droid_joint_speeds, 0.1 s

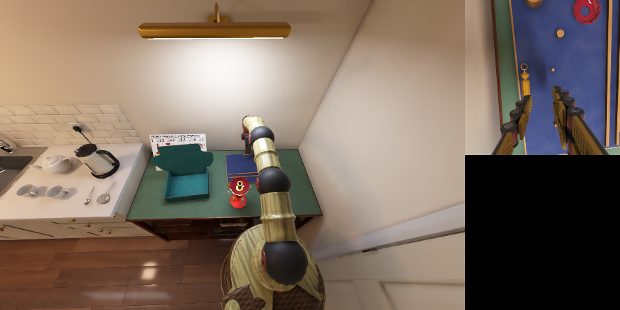R joints 19 72 8 45 -3 60 -88, 770 -270 109, -10 -2 -99, -94 33 9, 33. Torso joints 414. Base. Camera 54 158 1080, 58 -24 -78, -38 -93 0

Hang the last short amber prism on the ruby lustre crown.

[0.07, 0.29, -0.09, -0.30, 0.15, -0.09, -0.16, 0.75, 0.000, 0.000, 0.000, 0.00]
